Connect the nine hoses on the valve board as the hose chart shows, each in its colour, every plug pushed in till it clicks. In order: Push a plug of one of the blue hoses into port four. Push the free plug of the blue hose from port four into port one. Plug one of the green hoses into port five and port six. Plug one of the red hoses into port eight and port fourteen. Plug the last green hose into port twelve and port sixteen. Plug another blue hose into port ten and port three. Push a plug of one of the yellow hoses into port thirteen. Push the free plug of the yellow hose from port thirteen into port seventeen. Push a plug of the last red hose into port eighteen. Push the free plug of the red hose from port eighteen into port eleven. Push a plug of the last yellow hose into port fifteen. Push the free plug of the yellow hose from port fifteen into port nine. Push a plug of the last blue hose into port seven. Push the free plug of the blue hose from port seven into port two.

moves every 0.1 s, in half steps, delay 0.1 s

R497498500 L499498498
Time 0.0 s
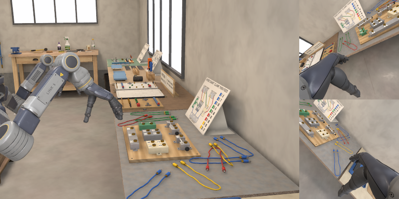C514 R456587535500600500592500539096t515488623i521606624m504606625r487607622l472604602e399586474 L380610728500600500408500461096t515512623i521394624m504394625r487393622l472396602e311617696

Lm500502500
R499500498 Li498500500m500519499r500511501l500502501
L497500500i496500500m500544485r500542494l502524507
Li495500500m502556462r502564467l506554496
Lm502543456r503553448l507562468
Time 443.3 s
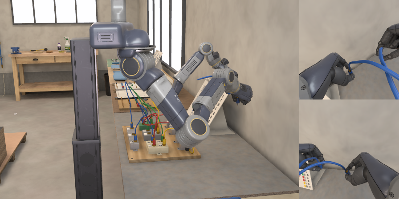C514 R598590609497569572600500504002t511534624i517558626m507545563r489544555l478543550e534594513 L596588641501598482400500497003t517466624i516442625m507454562r490457555l478458551e521597646

Lt501485495m500501501r500500501
Rt507518494 B498501501
B492503505
L494498499 B482506512
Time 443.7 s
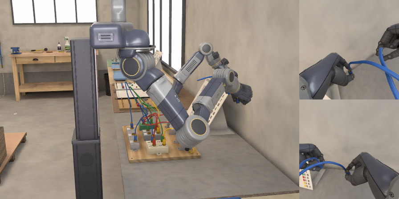C514 R598590609497569572600500504002t512534624i517558626m507545563r489544555l478543550e534594513 L596588641501598482400500496002t517466624i516442625m507455563r490457556l478458551e521597647

B472509518
B464513523
B457515528
L495498504 B450517532
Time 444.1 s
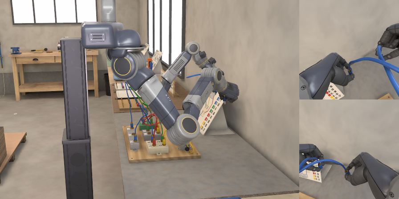C514 R582590620493569572599500510002t513534624i517558626m507545563r489544555l478543550e526594519 L578588651502598483400500490002t517466624i516442625m507455563r490457556l478458551e506598652

B445518536
B441519538
B438520540
B436521541
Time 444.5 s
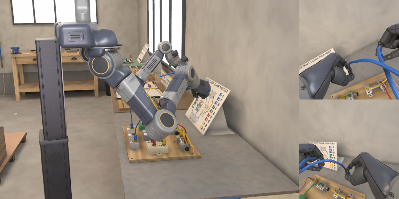C514 R552590638485569571598500521002t513534624i517558626m507545563r489544555l478543550e508594531 L544588668504598483402500479002t517466624i516442625m507455563r490457556l478458551e474597660

B437520541
B439519540
B442519538
Lt500485495 B446518535
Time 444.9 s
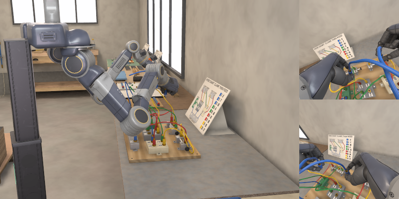C514 R515590653476569568594500534002t513534624i517558626m507545563r489544555l478543550e486594541 L504588683506598483406500467002t517466624i516442625m507455563r490457556l478458551e435597665

B451516531
B458514527
B466512522
B475509517
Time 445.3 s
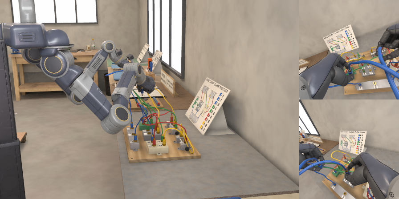C514 R487590661470569566591500542002t513534624i517558626m507545563r489544555l478543550e467594548 L473588689508598484409501458002t515465624i516442625m507455563r490457556l478458551e405597666

B483506511
hold
hold
hold
